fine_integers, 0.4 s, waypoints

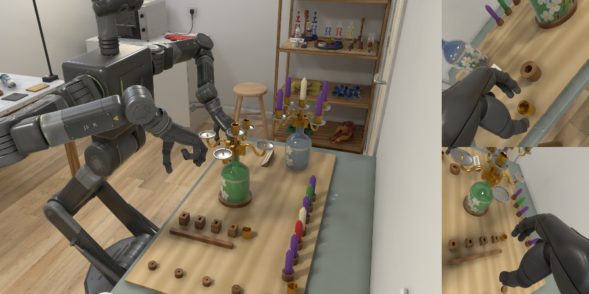R 399 -282 1054, 0 -1 -100, 64 77 -1, 64, tips 15 7 125, 24 86 126, 6 86 126, -10 41 66, -21 39 60. L 314 246 830, 0 0 -100, -94 35 0, 45, tips 15 -17 124, 23 -77 126, 6 -77 125, -10 -41 66, -22 -39 59. Base. Camera 805 -1046 1571, -32 82 -48, 93 36 -2
39936,-28168,105417,10641,29545,-95,6421,1455,663,12465,2372,8585,12566,614,8583,12565,-961,4056,6570,-2106,3872,5995,31353,24582,83026,-17897,25817,-35,4511,1531,-1650,12447,2349,-7654,12582,603,-7668,12526,-966,-4072,6590,-2159,-3921,5900,0,0,0

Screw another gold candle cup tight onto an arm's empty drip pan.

39925,-28175,105417,10644,29550,-81,6471,1465,690,12458,2370,8604,12565,611,8602,12567,-965,4065,6523,-2083,3865,5999,31506,24582,82984,-17836,25824,-13,4503,1539,-1624,12448,2337,-7631,12580,606,-7651,12523,-967,-4075,6605,-2134,-3924,5865,-1,0,-2
